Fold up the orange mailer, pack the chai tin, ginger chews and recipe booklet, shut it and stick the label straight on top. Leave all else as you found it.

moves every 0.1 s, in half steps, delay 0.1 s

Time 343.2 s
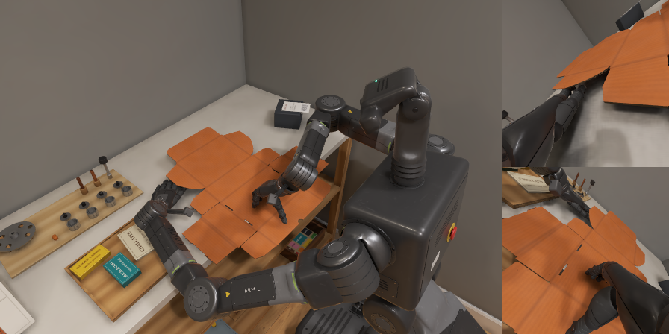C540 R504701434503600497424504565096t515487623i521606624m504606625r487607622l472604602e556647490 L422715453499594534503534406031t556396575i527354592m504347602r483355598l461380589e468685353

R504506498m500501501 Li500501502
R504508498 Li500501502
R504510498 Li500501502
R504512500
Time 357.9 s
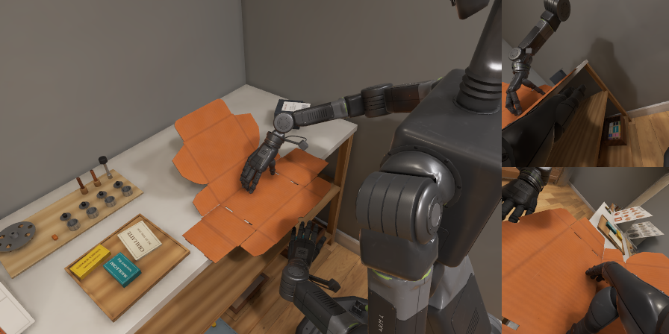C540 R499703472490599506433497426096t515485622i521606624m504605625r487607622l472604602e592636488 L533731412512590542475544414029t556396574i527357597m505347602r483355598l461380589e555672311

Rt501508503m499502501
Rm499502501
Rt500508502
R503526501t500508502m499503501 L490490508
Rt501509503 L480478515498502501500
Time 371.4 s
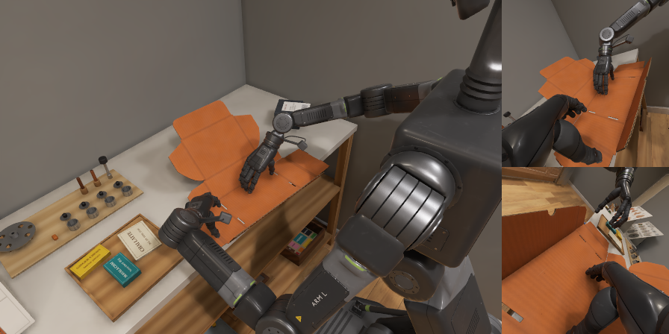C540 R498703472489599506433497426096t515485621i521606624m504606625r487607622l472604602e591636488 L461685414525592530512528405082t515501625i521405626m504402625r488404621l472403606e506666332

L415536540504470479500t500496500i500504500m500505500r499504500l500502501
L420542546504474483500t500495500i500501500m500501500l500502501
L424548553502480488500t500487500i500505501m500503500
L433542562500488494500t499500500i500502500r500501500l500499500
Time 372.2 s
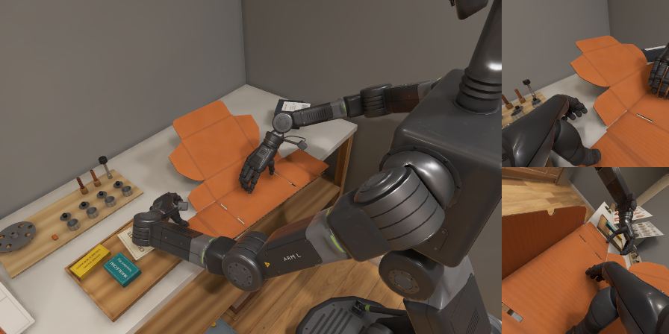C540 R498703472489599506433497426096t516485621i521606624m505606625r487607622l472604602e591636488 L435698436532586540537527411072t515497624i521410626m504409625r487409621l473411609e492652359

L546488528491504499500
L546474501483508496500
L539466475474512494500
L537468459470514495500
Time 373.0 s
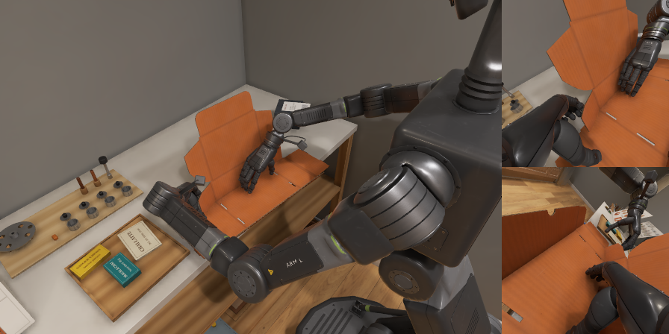C540 R498703472489599506433497426096t516485621i521606624m504606625r487607622l472604602e591636488 L454690430535593512528502404073t515497624i521408625m504409625r487409621l473411609e499660347

L570490512503490529500
L564488539501484530500i501503500
L551490555497480525500
L538498566498478516500
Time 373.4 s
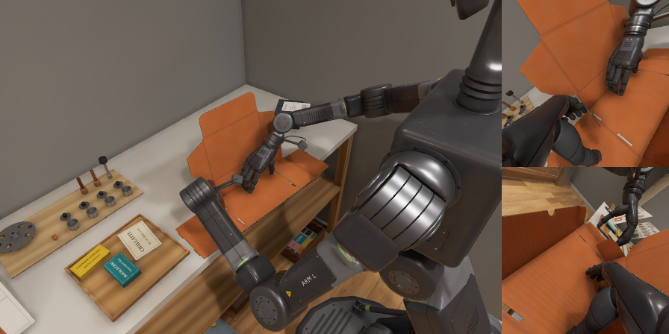C540 R498703472489599506433497426096t515486621i521606624m504606626r487607622l472604602e591636488 L468688433514598515536509407072t515497624i521410625m504409625r487409621l473411609e510668343

Rm500498501 L525506572501476508500e524508542
L515514567502476504500i500499500e507500534
R509538501 L507518558501478502500e498496527
L503514538503486501500i500498500e499496518
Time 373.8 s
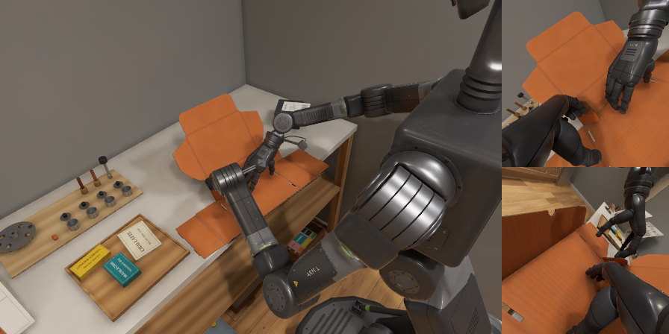C540 R498703472489599506433497426096t515486621i521606624m504606625r487607622l472604602e591636488 L473689445506598516549511414072t515497624i521411625m504409625r487409621l473411609e512669350

hold
L498502505
Li500499500
hold
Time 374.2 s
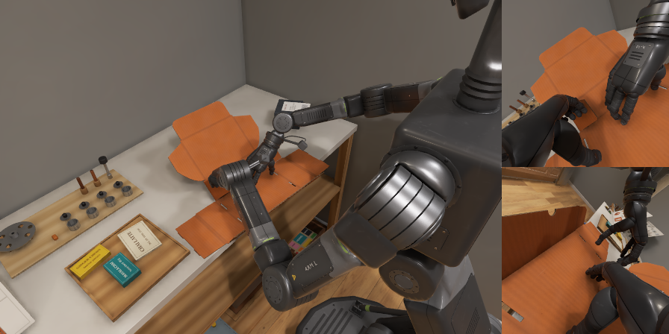C540 R498703472489599506433497426096t515486622i521606624m504607625r487607622l472604602e591636488 L473691450505598518554513417072t515497624i521410625m504409625r487409621l473411609e512668352

Li500499500
hold
L494504500
hold
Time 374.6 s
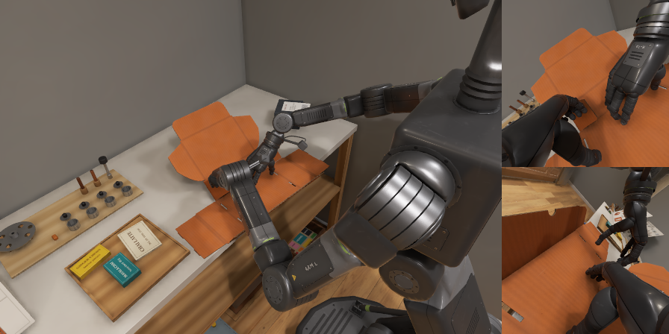C540 R498703472489599506433497426096t515486622i521606624m504607625r487607622l472604602e591636488 L473691449505598518554513417073t515497624i521409625m504409625r487409621l473411609e512668352

hold
L497502503
hold
L498504505500498500500
L499512520503486501500e506502508
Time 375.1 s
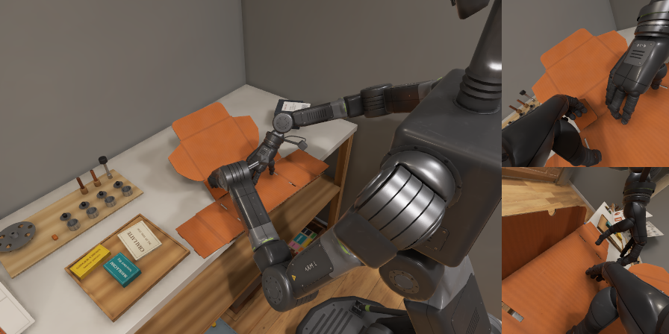C540 R498703472489599506433497426096t515486622i521606624m504607625r487607622l472604602e591636488 L473691449505598518554513417073t515497624i521409625m504409625r487409621l473411609e512668352

L499520535506476504500e513504516
L500516530504480505500e512504514
L498506512
Rm500497501 L494492492497510497500e472490485
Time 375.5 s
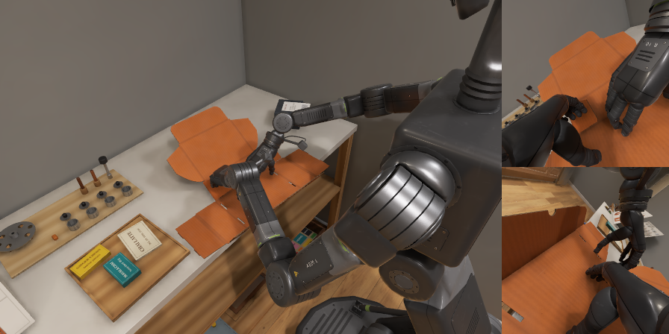C540 R498703472489599506433497426096t515486622i521606624m504607625r487607622l472604602e591636488 L473694454500598521564516425073t515497624i521409625m504409625r487409621l473411609e514669354

L492482475493522494500e451478470
L486476460491528495500
L482474451493530494500i499500501
L472476447498528494500
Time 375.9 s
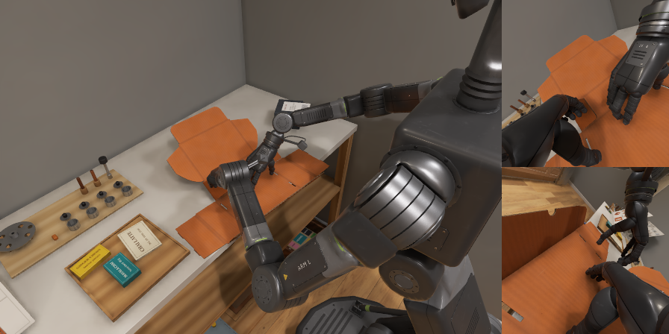C540 R498703472489599507433498426096t515486622i521606624m504607625r487607622l472604602e591636488 L471689446506599516550511414073t515497624i521409626m504409625r487409621l473411609e504664347

L459480448502526495500i500501500
L449490454509526490500
Rm501497501 L445494462512524487500t500499500i501498499m500501500r500501500
L464474461509520490500t500498500i500499500
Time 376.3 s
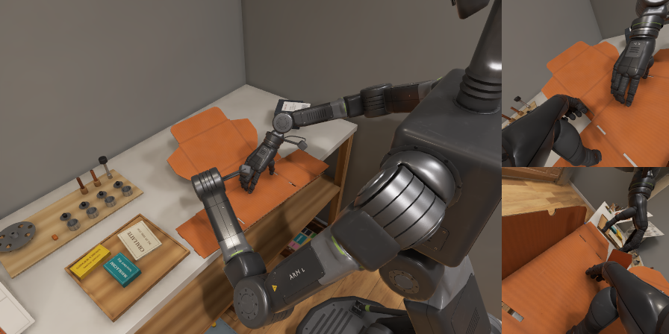C540 R498703472489599507433498426096t515486622i521606624m504607625r487607622l472604602e591636488 L463686436515597519534513407072t515497624i521409625m504409625r487409621l473411609e496659337

L493450462504518498500t500492500i500503500m500502500r500503500l499499500
Ri499500500m500497502 L508448477500524506500t500497500m500503500
L509464496499532509500t500490500i500506500m500504500r500504500l500501500
Ri499499500 L508476508498536510500t500499500i500501500m500501500r500502500l501500500
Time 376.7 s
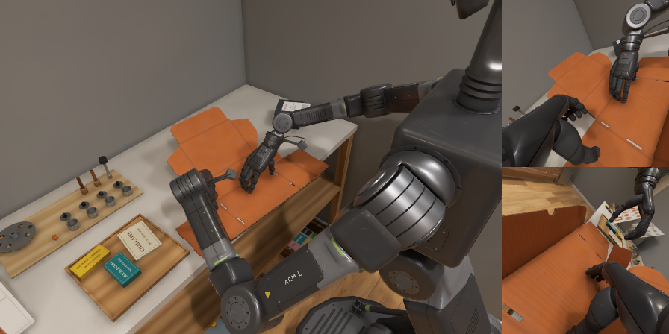C540 R498703472489599507433498426096t515486622i521606624m504607625r487607622l472604602e591636488 L463677431516597518516515402063t515491625i521413625m504413625r487412621l472411609e492654333

L505482511497534508500t500498500i500502500m500501500r500504500l500503500
L503484514498534510500t500489499i500507500m500505500
L502486516498536510500t500498500i500504500m500505500r500504500
L503488518498536510500i500504500m500505500r500503500l500503500
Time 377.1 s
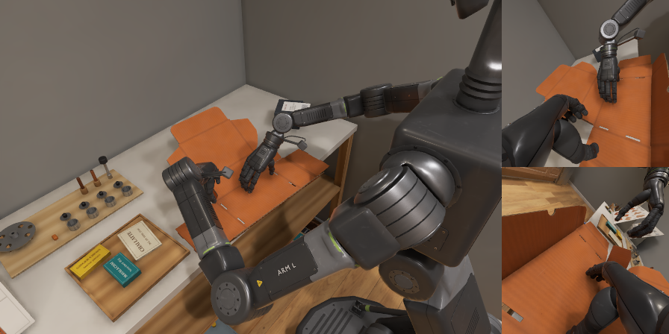C540 R498703472489599507433498426096t515486621i520605624m504607625r487607622l472604602e591636488 L464673432512599512490513401050t515483624i521418626m504417625r487416621l472414609e487650338

Ri501500500 L501490519498534510500t500496500i500503500m500502500r500505500l500505500
Rm500496502 L502492521498536510500t500499500i500502500r500501500l500501500
L502492521498536510500t500497500i500502500m500502500r500504500l500504500
L503494523499534509500t501488498i500508499m500506499
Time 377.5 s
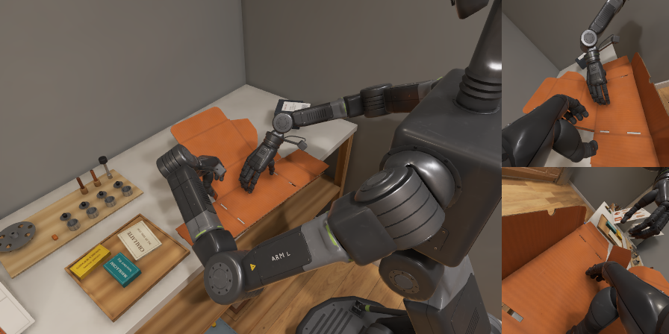C540 R498703472489599506433497426096t515486621i521605624m504606625r487607622l472604602e591636488 L465671436508599508464510407048t515483624i521421626m504419625r487420621l472418610e484646346

L501496523500534511500t500498500i500504500m500504500r500504500l500503500
L500496526498536512500i500503500m500505500r500504500l500503500
L500496526498536512500t499498500i500502500m500501500r500505500l500505500
L500498526498534510500t499500500i500501500m500501500r500501500l500500499
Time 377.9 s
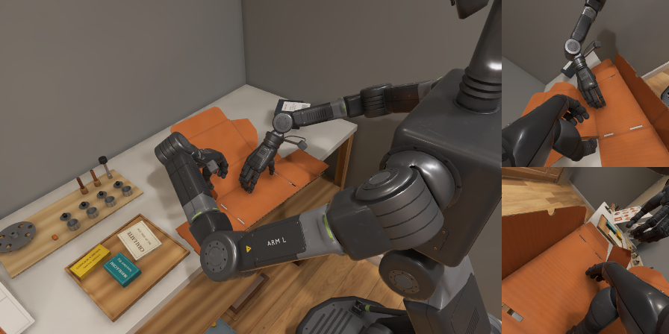C540 R498703472489599506433497426096t515486621i521605624m504607625r487607622l472604602e591636488 L465670440501600506441506419038t515479624i521426625m504425625r487426621l472424610e482641355

L500498526498536510500t500497500i500505500m500505500r500504500l500504500
L499498524498534510500i500504500m500504500l500504500
L499498524498534510500m500504500
Rm499496502 L500498515499522507500t501492499i500503500m500501500
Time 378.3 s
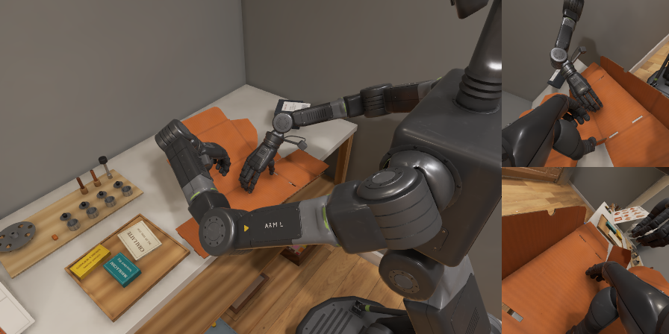C540 R498703472489599506433497426096t515486622i521605624m504607625r487607622l472604602e591636488 L465670445496600505422500437031t515476624i521431625m504429625r487429621l472428609e482635365

Lt500500501i501500500m500501500
Lt500502500i500499500m500501500
L496502502i500499500
hold
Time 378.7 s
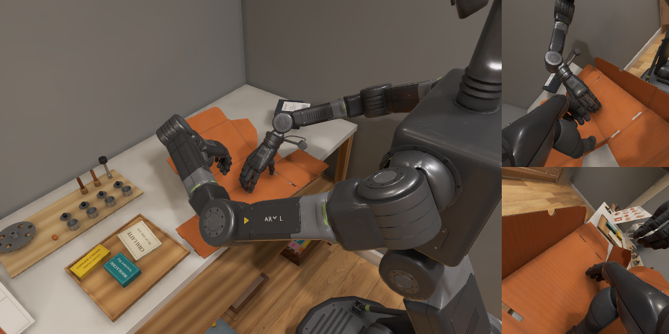C540 R498703472489599506433497426096t515486621i521605624m504606625r487607622l472604602e591636488 L465670445494600505420499440030t515475624i521431625m504430625r487430621l472428609e482634366

hold
hold
L499500503
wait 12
Rm500496501
hold
hold
hold
hold
hold
hold
Rm500496502
hold
hold
hold
hold
hold
hold
hold
hold
hold
hold
hold
Rm499496502
hold
hold
hold
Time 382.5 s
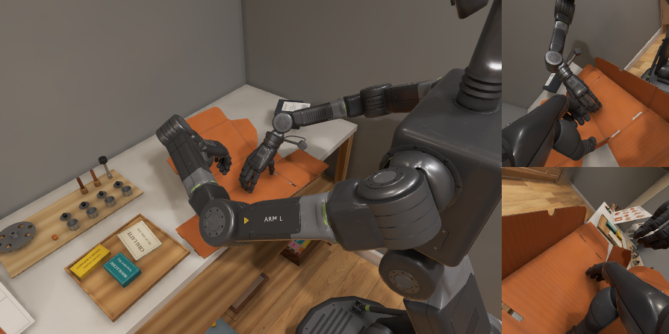C540 R498703472489599506433497426096t515486621i521605624m504606625r487607622l472604602e591636488 L465670446494600505420499440030t515476624i521431625m504431625r487430621l472428609e482634366

hold
hold
hold
hold
Rm500496502
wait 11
Rm500496501
hold
hold
hold
hold
Rm499496502
hold
hold
L484534504498502496500
L474566504496502495500
L480574504
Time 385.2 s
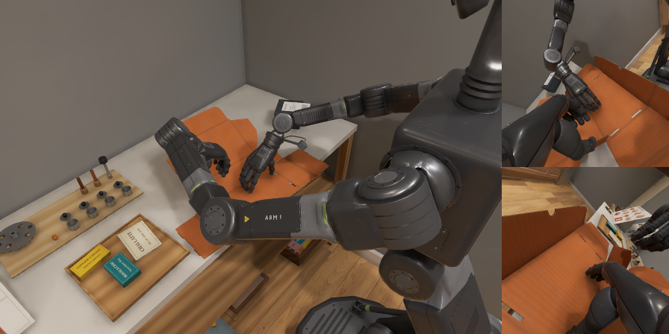C540 R498703472489599506433497426096t515486621i521605624m504606625r487607622l472604602e591636488 L462676446496600504420500440030t515476624i521431625m504431625r487430621l472428609e483634369

L490564502499500498500
L496560502
L498554501
L499534503
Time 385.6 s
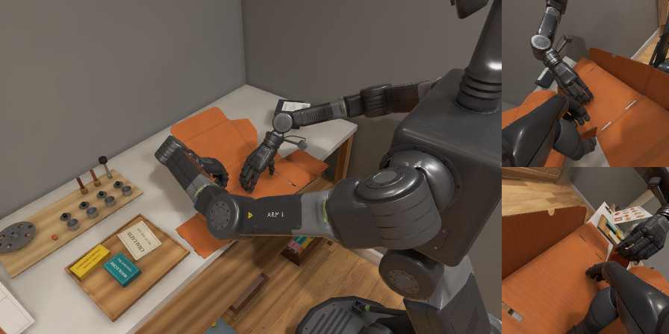C540 R498703472489599506433497426096t515486621i521605624m504606625r487607622l472604602e591636488 L461689446497600504420500440030t515476624i521431625m504431625r487430621l472428609e485636372

hold
hold
Rm500496501 Lt500498500i500502500m500502500r500502500l500503500
Lt500496500i500504500m500504500r500505500l500505500
Li500505500m500504500l500505500
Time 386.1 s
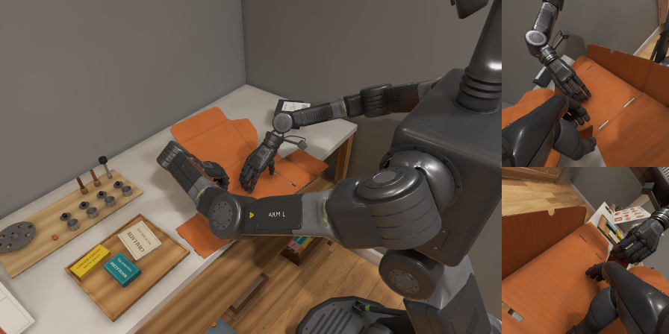C540 R498703472489599506433498426096t515486621i521605624m504606625r487607622l472604602e591636488 L461690446497600504420500440028t515475624i521432625m504432625r487431621l472430609e486636372

Rm500496502 Lt500496500i500505500m500504500r500505500l500505500
Lt500497500i500505500m500504500r500505500l500505500
Lt500497500i500505500m500504500r500505500l500505500
Lt500497500i500505500m500505500r500505500l500505500
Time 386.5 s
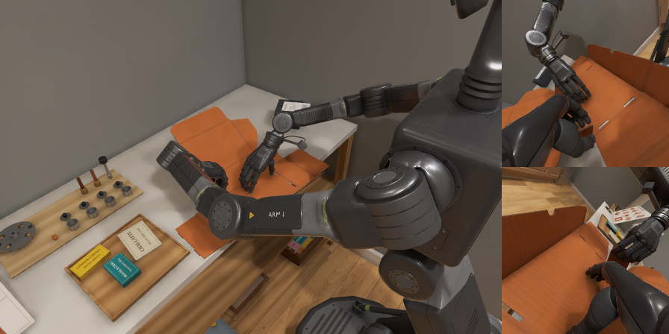C540 R498703472489599506433498426096t515486622i521605624m504607625r487607622l472604602e591636488 L461690446497600504420500440018t515470624i521438625m504437625r487438621l472437609e485636372

Lt500496500i500505500m500505500r500505500l500506500
Li500505500m500505500r500505500l500506500
Lt499496500i500505500m500505500r500505500l500506500
Lt499496500i500505500m500505500r500505500
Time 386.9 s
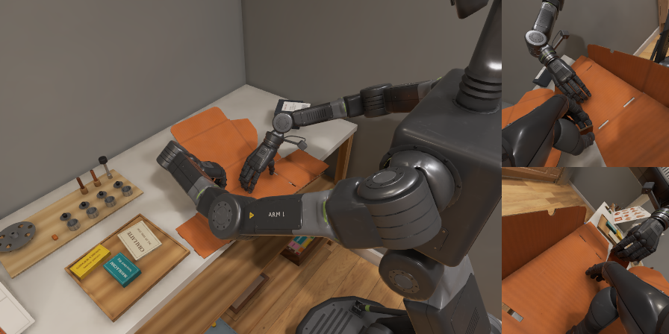C540 R498703472489599506433498426096t515486621i521605624m504607625r487607622l472604602e591636488 L461690446497600504420500440008t516467624i521444626m504443625r487444622l472444609e485636372

Lt500496500i500505500m500505500r500504500
Lt500496500m500504500r500503500
Lt501495498i500504498m500501499r500505500l501504500
Lt502483494i499509496m500503498
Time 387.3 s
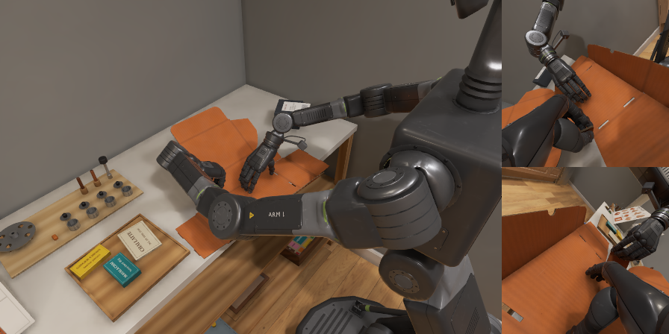C540 R498703472489599506433498426096t515486622i521605624m504607625r487607622l472604602e591636488 L461690446497600504420500440001t515464625i521448626m504448626r487449622l472447609e485636372

Lt503472487i498514493m500506496r501504498
L501502502t504470486i498515493r502506497
L514510497504500505500i500517492m501507496
L527516493511498511500r501505497
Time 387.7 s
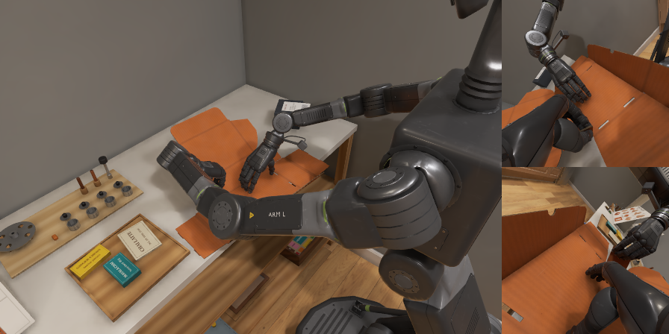C540 R498703472489599506433498426096t515486622i521605624m504607625r487607622l472604602e591636488 L462690446497600504420500441000t515462624i520449625m504449624r488450622l473451609e486638370

L534524488513488510500
L531530492512478508500m500506497r500503499
L526532496513470505500
Rm500495502 L523536499514466503500t503472487m500506498r501503499l500502499
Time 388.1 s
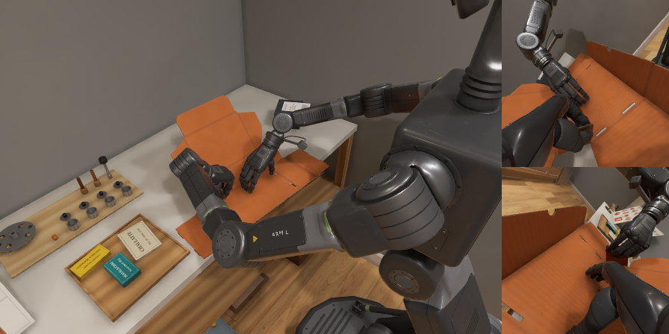C540 R498703472489599506433497426096t515486622i521605624m504607625r487607622l472604602e591636488 L468694445488598513426500433000t515461623i519449625m504449624r487450621l473450609e489649356

L520540501513464501500
L515540500513466501500
L505530502509478501500
L498518501
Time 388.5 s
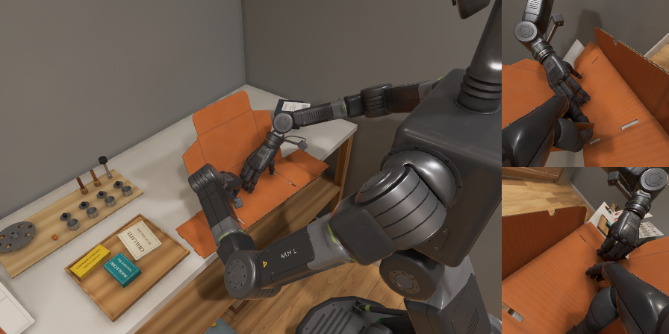C540 R498703472489599506433497426096t515486622i521605624m504607625r487607622l472604602e591636488 L473699445481596520443506418000t515460623i519448626m504449625r488450622l472450609e495657347

hold
Lt503474488i500519491
Rm501495502
R509534501
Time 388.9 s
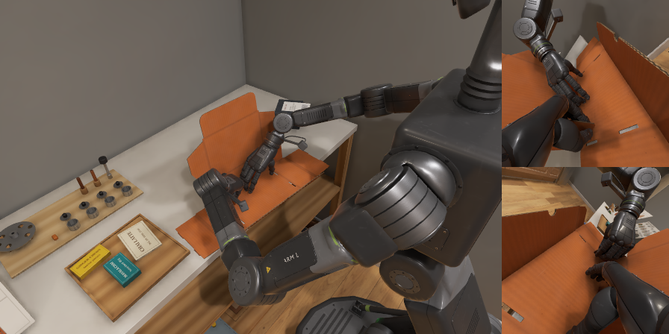C540 R498703472489599506433497426096t515486621i521605624m504607625r487607622l472604602e591636488 L473699445481596521444506418000t515460623i521448626m504449625r488450621l473451609e495657347

R512510502 L496504502
R512486502 L499498503498498496500
R509482496497498499500 L504498498499496498500
R506486493498494501500t500500501m500499500 L511500489499492498500
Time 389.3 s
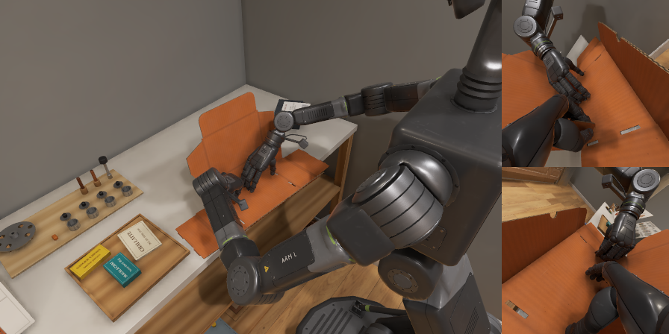C540 R499701472490599505433498426096t518492623i521605624m504602627r487607622l472604602e593635489 L473699446481596520445507417000t516460623i522448626m504449625r488450621l473451609e495657347

R510494487498490501500t498497500m500503498 L519500477499488498500
R511494485498486501500t497496500m500504498 L525500472499486498500
R510496487500488500500 L522500476499488498500
R507498491500492500500 L517502482499490498500
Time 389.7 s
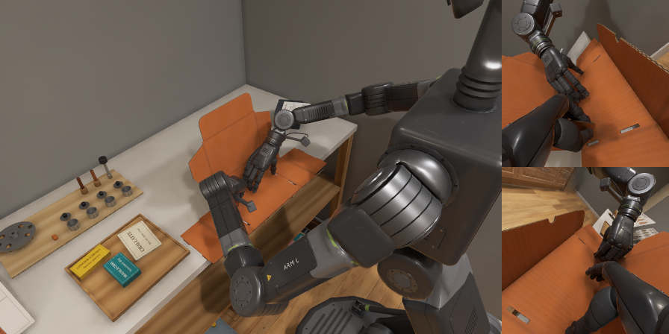C540 R501700469490599504440497420096t516488623i521605624m504606625r487607622l472604602e593635489 L477699441480596518452506413000t516460623i522448626m504449625r488450621l473451609e497660341

R505500496500496500500 L510502492
Lt501474488l501502499
hold
hold
hold
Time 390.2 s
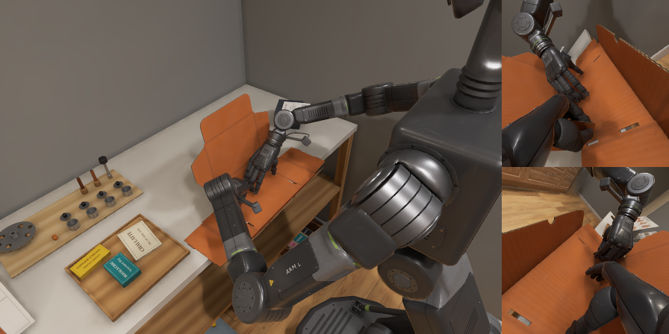C540 R501700469490599504441497419096t515488623i521605624m504606625r487607622l472604602e593635489 L478699441479596518454506411000t516460623i522448626m504449625r488451621l473451609e498660339

L504508498
L504514498
L501518497500500500500
L501518497
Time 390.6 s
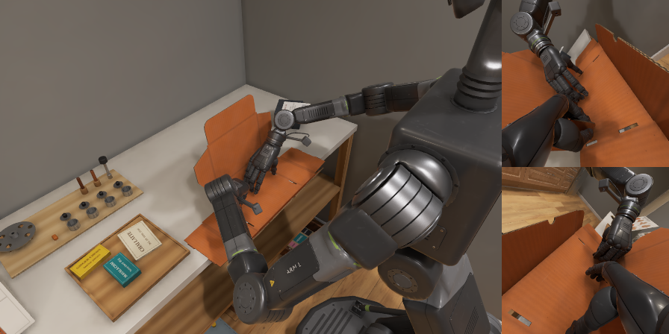C540 R502700469490599504441497419096t515488623i521605624m504606625r487607622l472604602e593635489 L478701440479596518454506412000t516460623i522448626m504449624r488451621l474452608e499661339

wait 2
L500510500t500474488m500505498l500499500
L500514500
L500518500
L499522498
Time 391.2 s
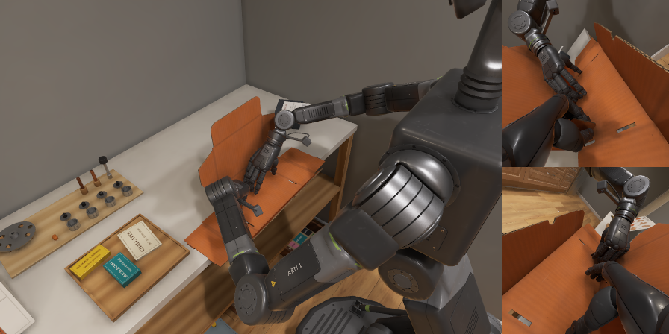C540 R502700469490599504441497419096t515488623i521605624m504606625r487607622l472604602e593635489 L478701440479596519454507411000t516460623i522448626m504450625r488451621l474451608e499661339

L499526498t503472487i497518492m501506497l499499500
L499530498
R498500501 L499532498
L501534497
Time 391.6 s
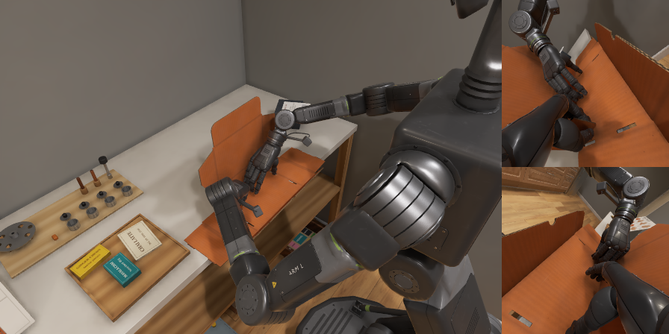C540 R502700469489599504441497419096t515488623i521605624m504606625r487607622l472604602e593635489 L478701441479596520454508411000t518461624i523449626m505450624r488452621l473450608e499661339

L501536497
hold
L500538496
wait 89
R512480504497504499500
R528462506495508498500t500502501i500498501m500498500r500498500l500499501
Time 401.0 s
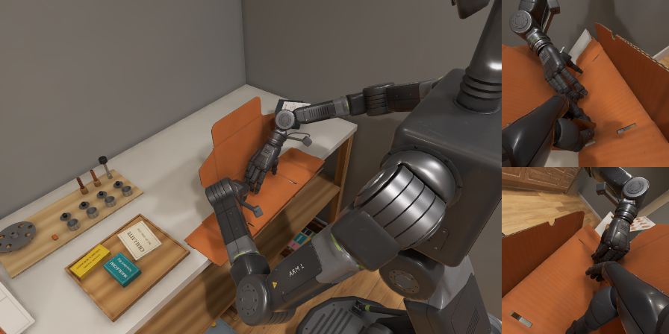C540 R502700468490599504441497419096t515488623i521605624m504606625r487607622l472604602e594635490 L478701441479596520454508411000t518461624i523449626m505450624r488452621l473450608e499661339

R536466520490518496500
R537486532484528493500t500503501i500497501m500497500r500497500l500498501e550488522 L501538497
R536494541482534494500
R535496542482534494500t500503500i500497500m500497500r500498500
